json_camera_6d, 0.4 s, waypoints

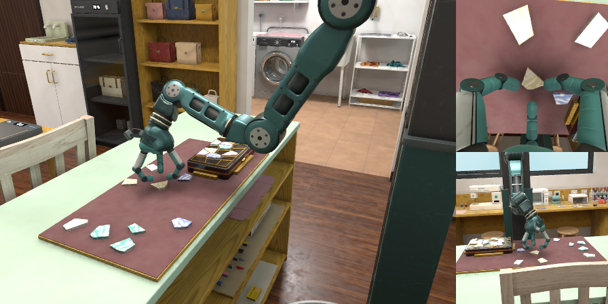R -192 74 1003, 1 92 40, 78 -26 57, 43, tips 0 -30 136, 26 15 137, -26 15 136. Base. Camera 506, 0 -92 -40
{"arm": {"position": [-0.192, 0.074, 1.003], "rotation": [-0.627, -0.307, 0.716, 0.779, -0.259, 0.571], "gripper": 0.043, "thumb": [0.000, -0.030, 0.136], "index": [0.026, 0.015, 0.137], "middle": [-0.026, 0.015, 0.136]}, "base": [0.000, 0.000, 0.000]}

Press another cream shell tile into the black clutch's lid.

{"arm": {"position": [-0.193, 0.079, 1.005], "rotation": [-0.631, -0.308, 0.712, 0.775, -0.253, 0.579], "gripper": 0.043, "thumb": [0.000, -0.030, 0.137], "index": [0.026, 0.015, 0.137], "middle": [-0.026, 0.015, 0.137]}, "base": [0.000, 0.000, 0.000]}
